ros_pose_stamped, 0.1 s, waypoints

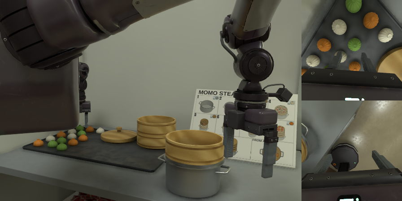R 473 -176 183, 0 0 -100, 0 -100 0, 110. L 242 750 67, 2 9 -100, 98 -18 1, 52. Base. Camera 61 -628 400, 37 92 -15, 93 -38 1
right_pose: {position: {x: 0.4725, y: -0.1760, z: 0.1827}, orientation: {x: 1.000, y: 0.000, z: -0.001, w: 0.000}}
right_gripper: {position: 0.1100}
left_pose: {position: {x: 0.2422, y: 0.7501, z: 0.0667}, orientation: {x: -0.766, y: -0.641, z: -0.037, w: 0.028}}
left_gripper: {position: 0.0520}
base: {forward: 0.0000, left: 0.0000, turn_left: 0.000}

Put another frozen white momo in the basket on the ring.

right_pose: {position: {x: 0.4728, y: -0.1769, z: 0.1824}, orientation: {x: 1.000, y: 0.000, z: 0.000, w: 0.000}}
left_pose: {position: {x: 0.2180, y: 0.8143, z: 0.0652}, orientation: {x: -0.762, y: -0.646, z: -0.038, w: 0.030}}
base: {forward: -0.0002, left: 0.0002, turn_left: 0.000}
